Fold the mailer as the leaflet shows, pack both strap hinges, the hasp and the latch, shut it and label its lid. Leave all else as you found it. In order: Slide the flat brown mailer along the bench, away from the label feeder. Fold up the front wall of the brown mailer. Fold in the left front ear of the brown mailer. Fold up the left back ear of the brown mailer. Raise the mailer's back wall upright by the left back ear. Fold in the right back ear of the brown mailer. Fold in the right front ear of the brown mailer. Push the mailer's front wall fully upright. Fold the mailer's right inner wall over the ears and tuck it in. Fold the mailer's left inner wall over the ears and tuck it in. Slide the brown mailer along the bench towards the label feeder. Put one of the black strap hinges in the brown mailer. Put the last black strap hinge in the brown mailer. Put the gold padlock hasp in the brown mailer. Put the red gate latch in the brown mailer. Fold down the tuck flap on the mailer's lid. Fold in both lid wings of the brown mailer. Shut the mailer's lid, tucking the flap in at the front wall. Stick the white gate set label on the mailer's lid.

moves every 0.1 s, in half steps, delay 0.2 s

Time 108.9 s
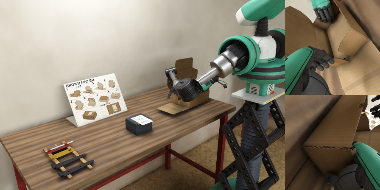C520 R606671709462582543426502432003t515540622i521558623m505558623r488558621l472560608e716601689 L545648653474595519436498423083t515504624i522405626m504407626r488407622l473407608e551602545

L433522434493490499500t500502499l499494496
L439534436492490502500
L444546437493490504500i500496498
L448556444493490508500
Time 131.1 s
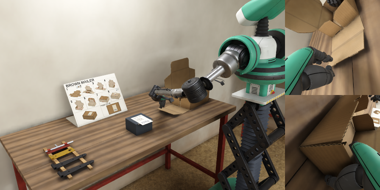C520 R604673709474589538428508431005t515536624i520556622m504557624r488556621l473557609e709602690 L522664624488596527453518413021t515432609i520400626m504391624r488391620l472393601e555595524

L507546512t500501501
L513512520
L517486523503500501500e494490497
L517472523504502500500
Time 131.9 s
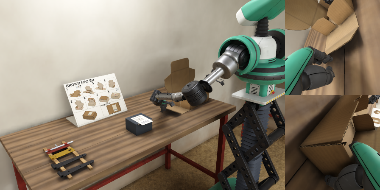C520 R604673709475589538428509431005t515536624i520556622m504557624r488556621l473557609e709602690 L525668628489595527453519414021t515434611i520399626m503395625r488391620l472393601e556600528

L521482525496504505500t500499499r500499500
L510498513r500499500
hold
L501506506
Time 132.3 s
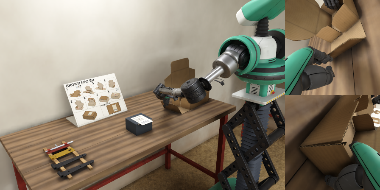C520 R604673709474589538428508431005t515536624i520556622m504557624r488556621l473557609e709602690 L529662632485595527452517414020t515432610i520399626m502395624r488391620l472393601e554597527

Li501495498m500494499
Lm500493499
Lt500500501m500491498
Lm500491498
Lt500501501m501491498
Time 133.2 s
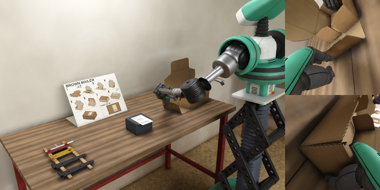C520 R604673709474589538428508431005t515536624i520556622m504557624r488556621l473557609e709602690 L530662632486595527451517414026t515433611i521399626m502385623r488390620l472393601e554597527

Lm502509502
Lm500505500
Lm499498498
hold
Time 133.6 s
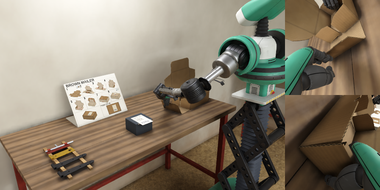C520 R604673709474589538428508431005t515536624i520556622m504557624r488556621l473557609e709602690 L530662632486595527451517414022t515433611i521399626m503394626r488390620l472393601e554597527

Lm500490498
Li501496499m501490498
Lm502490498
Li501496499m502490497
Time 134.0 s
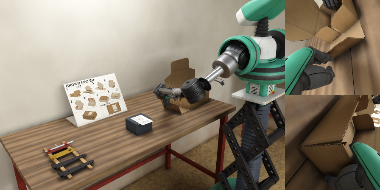C520 R604673709474589538428508431005t515536624i520556622m504557624r488556621l473557609e709602690 L530662632486595527451517414022t515433611i521399626m502394625r488390620l472393601e554597527

Li500495498m502491497
Li500495498m502494498
Lm501499501
Li500496498m500504503
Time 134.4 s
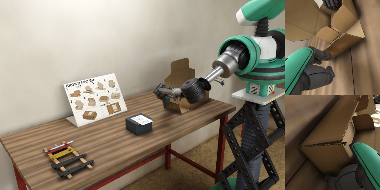C520 R604673709474589538428508431005t515536624i520556622m504557624r488556621l473557609e709602690 L530662632486595527451517414029t515433611i522395624m504383622r488390620l472393601e554597527

Li500496498m499504503
Lm498504503
Lm498501502
Lm498496499
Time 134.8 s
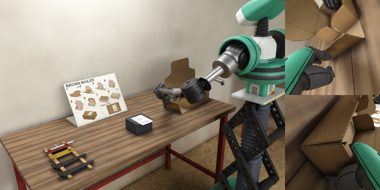C520 R604673709474589538428508431005t515536624i520556622m504557624r488556621l473557609e709602690 L530662632486595527451517414029t515433611i521393624m504386625r488390620l472393600e554597527

Lm499491497
L500502509500500500500m501492497
L511504519506500499500m503493497
L523512529513500495500m505496497
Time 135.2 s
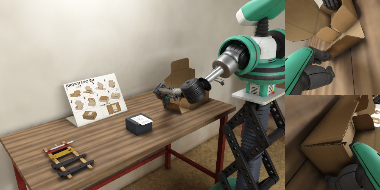C520 R604673709474589538428508431005t515536624i520556622m504557624r488556621l473557609e709602690 L530662632486595527451517414029t515433611i521393624m501385625r488390620l472392600e554597527

L519532526513504490500m505496497
L510554517511508487500m505499498
L503560514510510485500m502503500
L505556513507510487500m498505502
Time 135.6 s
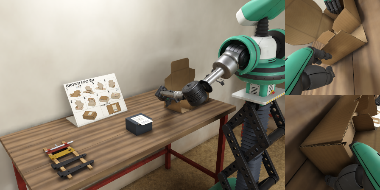C520 R604673709474589538428508431005t515536624i520556622m504557624r488556621l473557609e709602690 L533665636490593534451525417032t515433611i521393624m505379622r488390620l472392600e557602528

L510536513503508494500t499501501m495504503
L512512514502504499500t499502502m494504503
L511484516505502504500t499503502m495502502
L512466518508502507500t499503502m497496499
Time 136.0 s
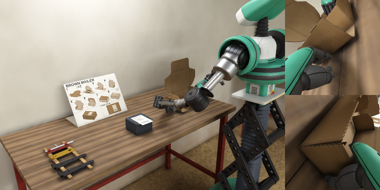C520 R604673709474589538428509431005t515536624i520556622m504557624r488556621l473557609e709602690 L535675638500591541448535422029t515434611i521393624m503386624r488390620l471392600e561612535

L516458521512504509500t500501501i501496498m501490497
L520458523514504508500t500499500m505491497e500492484
L525462528517504506500t501498499m506491497e505498488
L527466533519506505500t501498498m506493497
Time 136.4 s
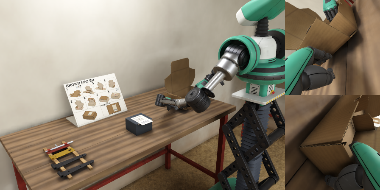C520 R604673709474589538428509431005t515536624i520556622m504557624r488556621l473557609e709602690 L538669641497588547445538425031t514437613i521393624m499388626r487390620l472395602e562611533

L532470537518506504500t501498498m506495497
L533474539515504503500t502497497m504496497
L538478543513504502500t502497497m500498497
L535484542511502499500m495500499
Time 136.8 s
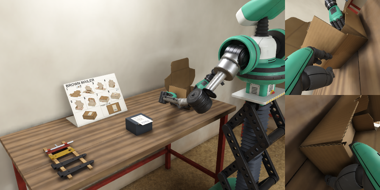C520 R604673709474589538428508431005t515536624i520556622m504557624r488556621l473557609e709602690 L544661647496581558441545433032t515434612i522393624m506381623r488390620l472395602e564612532

L521492529t501498498m494502501
L506498515m494503503
Lt501499500i500496498m499502502
Lt500500501m501501501
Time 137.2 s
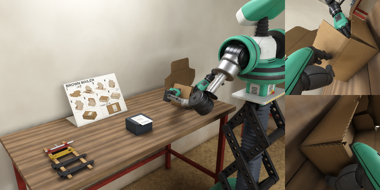C520 R604673709474589538428508431005t515536624i520556622m504557624r488556621l473557609e709602690 L551657654497576565441551437029t517431609i522394624m503381622r488390620l472394601e566616534

L498500505t499518510i499515502m503529503r500528502l501523508
L502490508504500495500t499552516i499532499m503533502r500526501
L506480510507500492500t501547514i500533497m502530500r500522500l500519505
L512478518505500493500t500531506r500508499l500506501
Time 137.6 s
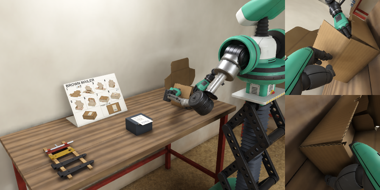C520 R604673709474589538428508431005t515536624i520556622m504557624r488556621l473557609e709602690 L551657654497576565441551438026t517434611i521397625m502390625r488397622l472399604e566616534

L519482526503500496500t499515500i500502499m500506499e495500507
L524490530502500499500t499508500i500494503e494500510
L524496530t496505499i500492503m500501500
L521504529t499502500i500493502m500499500
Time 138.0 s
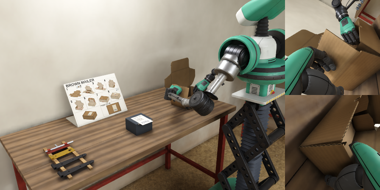C520 R604673709474589538428508431005t515536624i520556622m504557624r488556621l473557609e709602690 L554652657500573568443556440041t517481625i521429622m504421625r488420621l472418609e566616535

L519510526i500494501
L517516523m500499500
L514518522
L514518522i501496500
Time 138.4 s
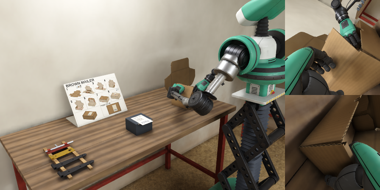C520 R604673709474589538428508431005t515536624i520556622m504557624r488556621l473557609e709602690 L559652662500573568443556440049t515486625i521422625m504420625r488420621l473418609e566618537

L512518518
L508514514
L502510508
Li501501500
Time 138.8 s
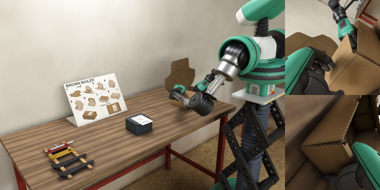C520 R604673709474589538428509431005t515536624i520556622m504557624r488556621l473557609e709602690 L562655665501573569443557441052t515486625i520418625m504420625r488420621l473418609e568620540

hold
L499506507i501503500
L508508523492500507500
L514508538486500512500i501503500
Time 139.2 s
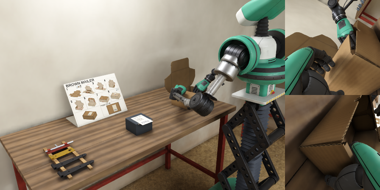C520 R604673709474589538428508431005t515536624i520556622m504557624r488556621l473557609e709602690 L563655666501573569443557441052t515486625i521417625m504420625r488420621l473418609e568620540

L512512534480500518500i501503500
L508514523476500523500i501503501
L504516516477500524500
L502518515477500524500e473476529
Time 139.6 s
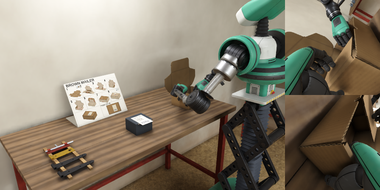C520 R604673709474589538428508431005t515536624i520556622m504557624r488556621l473557609e709602690 L565656671495578563439547436051t515486625i521420625m504420625r488420621l473418609e564617545

L501526518477498524500i500501500
L499536519480498522500
L499546514487500514500i499501499
L500548512492500507500
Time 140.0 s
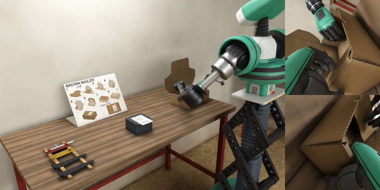C520 R604673709474589538428509431005t515536624i520556622m504557624r488556621l473557609e709602690 L566660673479585549433524430050t515486625i522421626m504420625r488420621l473418609e558613551

L499532507
L498514505t500498499
hold
L500504504500500500500t501497499
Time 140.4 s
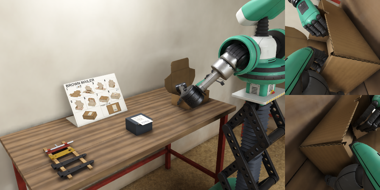C520 R604673709474589538428508431005t515536624i520556622m504557624r488556621l473557609e709602690 L565668674473586544431515429052t515488625i521421625m504420625r488420621l473418609e559615555

Lt501497500
Lt501498500m500502500r500503500l500503500
L497502504t501499500i500500501m500505500r500505500l500505500
Ll500505500
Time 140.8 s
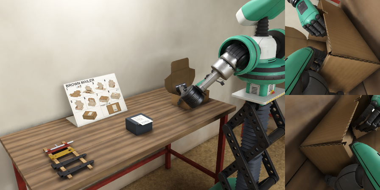C520 R604673709474589538428508431005t515536624i520556622m504557624r488556621l473557609e709602690 L565668674473586544431515429052t514487624i521421625m504420625r488420621l473418609e560615555

L495502503m500505500r500505500l500505500
L494504501i500501499m500505500r500505500l500505500
L494504501t501491500i500505499m500502500r500503500l500502500
L493504499t502475496i500513498m500505498
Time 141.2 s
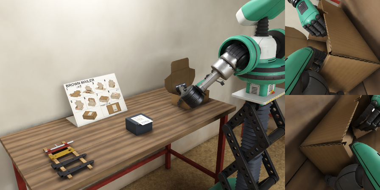C520 R604673709474589538428508431005t515536624i520556622m504557624r488556621l473557609e709602690 L565668674473586544431515429050t515487624i521420626m504424625r488425621l472424609e559615555

L493502499t503461489i500521496m500510497
L497502502t503461486i499521495m500511496
L501500506t504462485i499520494m500512497r500501500l500501500
L505498509i499518494m500510498r500506500l500507500
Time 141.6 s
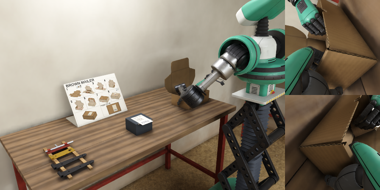C520 R604673709474589538428509431005t515536624i520556622m504557624r488556621l473557609e709602690 L563669672472586543432514428031t515476623i521430624m504430624r488428621l472426609e559614553

L505498509t505466485i500519494m501510498r500508500l500508500
L504498507t505465484m501510498r500507500l500507500
L501500506l500504500
L501500506
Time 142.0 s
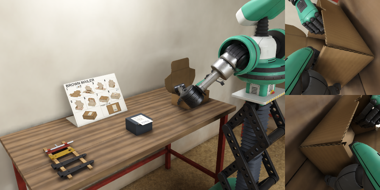C520 R604673709474589538428509431005t515536624i520556622m504556624r488556621l473557609e709602690 L563669671472586543432514428019t515470623i520436623m504436623r488433621l472432609e559614553

L503500505i499514495m500508497
L503500505t504464483i499517495m500511497r500503500l500502500
L501500506r500505500l500504500
L500500504t504465483i500517494m500511497r500506500l500504500
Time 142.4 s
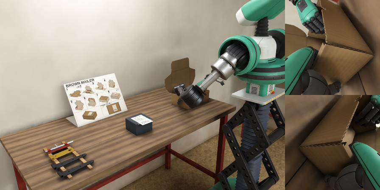C520 R604673709475589538428509431005t515536624i520556622m504556624r488556621l473557609e709602690 L562669671472586544432514429014t516467622i521439623m504438623r488437621l472435609e558614552

Lr501506498
L503498505t504466483i500513495m501511496r501506498l501504499
L501498506
L500498504r500505498
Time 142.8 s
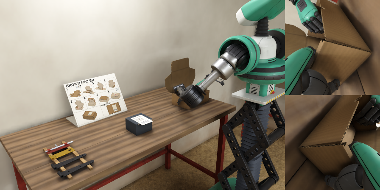C520 R604673709474589538428509431005t515536624i520556622m504556624r488556621l473557609e709602690 L562669670472586543431514429004t516463622i521445623m504443623r488441622l472438609e558613552

Lt504466482
Lm500511495
Lr500506498
hold
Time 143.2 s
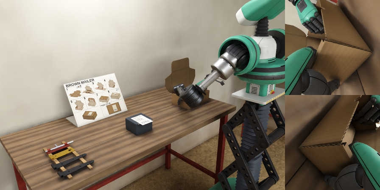C520 R604673709474589538428508431005t515536624i520556622m504556624r488556621l473557609e709602690 L562669670473586543431514429004t516463623i521445623m505443624r488441622l472439609e558613552

L498500505501498502500
L500504504500498509500
L501506506498498517500
L501506506498498522500
L501506506499500523500t503467482m500512494r501506498
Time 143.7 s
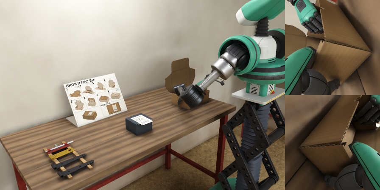C520 R604673709474589538428508431005t515536624i520556622m504556624r488556621l473557609e709602690 L562669670470585543431512429003t516463623i521445623m505443624r487441622l472439609e558613552

L501506506499500523500
L500508504498498524500
L500510504498498524500
L498512505498500522500
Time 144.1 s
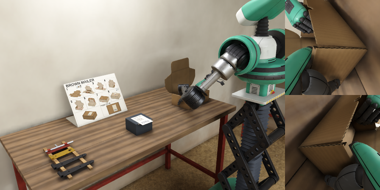C520 R604673709474589538428509431005t515536624i520556622m504556624r488556621l473557609e709602690 L562669670457580542430500429003t517463623i521445623m504444624r488443621l473442608e560615552

L498512505499500514500
hold
hold
Lt501469484i499511496m501510494
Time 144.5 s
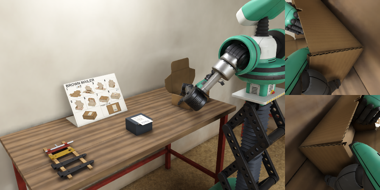C520 R604673709474589538428509431005t515536624i520556622m504556624r488556621l473557609e708602690 L562670670446574541431489429003t517463623i521445623m504445624r488445621l473442608e563618553

L496516505t499476489i499506498m501508495r500501500
L496522505t498482492i500503499m500506496l500499501
L496526505t497485495i500501500m500505497r499500500
L495532503t501486495i500504499m500502500r500501500
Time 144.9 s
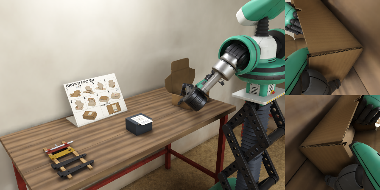C520 R604673709474589538428509431005t515536624i520556622m504556624r488556621l473557609e709602690 L562670670446574541431489428004t517463623i520444624m505445623r488445621l473442608e563618553

L495536503t501488496i500503499m500501500l500501500
R507536505499500494500 L495538503t501489496i500502499m500501500
L495538503t501490497
L494538501i500501500
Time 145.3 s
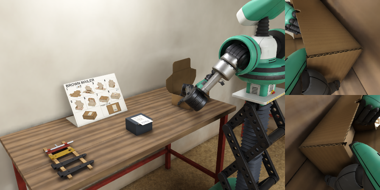C520 R604673709474589538428509431005t515536624i520556622m504556624r488556621l473557609e708602690 L562670671446574540431489428005t515465623i521444624m504445624r488446621l473441609e563618553

L494538501t502490497m500500501
Lt502490497
Li500500499
Lt502491498
Rt502515495i501499501m500498500 Lt502489497i500501500m500501499
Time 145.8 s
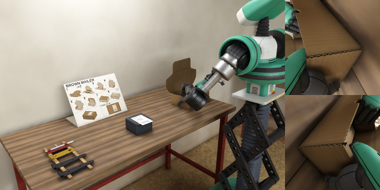C520 R604673709474589538428509431005t515536624i520556622m504556624r488556621l473557609e708602690 L562671671447575540431489428006t514466623i521444623m504445625r488446621l473442609e563618554

R507532505t502517493i500497500m500498499r500499500 L492532502t503484494i500504499m500502498r500501500l500501500
R507528505 L492526502t503483494
R507524505t502518494m500497499l500499500 L492522502
R506518503t502518494i501496500r500498499 L495516503r500502499
R505510504 L495508503l500501500
R505502504 L495498503
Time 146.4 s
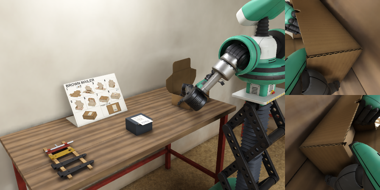C520 R605673709475589538428509431005t515537623i520556623m504557624r488556621l473557609e709602690 L562671670447575540431489428005t514465623i521445623m504445624r488446621l473443609e563618553

R504492503 L495486503
R503482501 L495476503i499506498m501503499
R503482501i500494498m500495498l500501500 L497482499l500501500
Rt500510496i500496498m500497498r500499500
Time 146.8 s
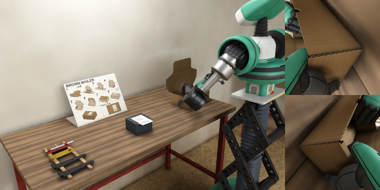C520 R605672710476590537428510431005t516538624i520557624m504557625r487556621l473556609e709601691 L562670671446574540431488429005t515464623i521443624m504444624r487445621l473443609e563618553

R500500500t500511496m500496498 L499500498
Rt500513495i500494498 Lm500504498
Rt500516494i500493498m500495498r500498499l500499500 Lt501486495
Rt499510496i500496499m500497499 B500503499
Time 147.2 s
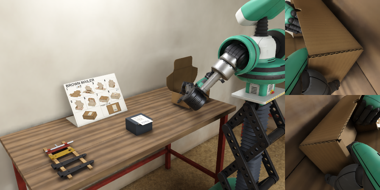C520 R605670710476590537428510431005t516538624i521558624m504558625r487557621l473557609e710600691 L562667671445573541431488429005t515464623i520443624m505444624r487445622l473444609e562617552

Rt499512495i500495498m501496498 B499509497
Rt500514495i500493498 B497516494
Rt500516494m500495498 B496522491
Rt499510497i500496499m500497499r501499500l499501500 L496500493 B496528489
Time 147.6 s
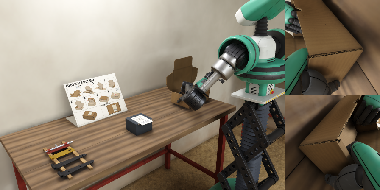C520 R605670709477590537428510431005t516538624i521558624m504558625r487556621l473556609e709600690 L561667671445573541431488429005t515464623i520443624m504444624r487445622l473444609e561617552

Rt499512496i500494498m500496499 B495534487
Rt499510496i500495498 B494538485
Rt499512495i500494498 B494542483
Rt500514495i500493498 B493546482
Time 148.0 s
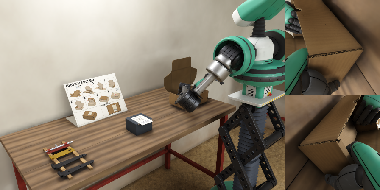C520 R601670702478590538426510434005t516538624i521558624m504558625r488557621l472557609e704600679 L556667665447573543428488431005t515464623i520443624m504444624r487445622l473444609e552617546

Rt500516494m500495498l500499500 B493550481
Ri500492497 B492553480
Rt500517494i499491497m500493498 B492554479
Rl500499500 B492555479
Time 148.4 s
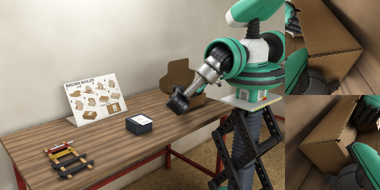C520 R593670690480590539422510438005t516538624i521558624m504557625r488557621l472557609e695600662 L546667655449573546425488435005t515464623i520443624m504444624r487445622l473444609e536617537

B493555479
B493554479
B492552479
B492550480
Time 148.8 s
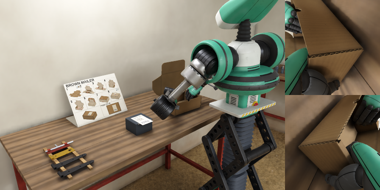C520 R583670676482590541419510443004t515538624i520558624m504557626r488557622l472555609e683601642 L534667644452573549421488440005t515464623i520443624m504444624r487445622l473444609e517617527

B493547482
B494544483
B494539485
B495534487
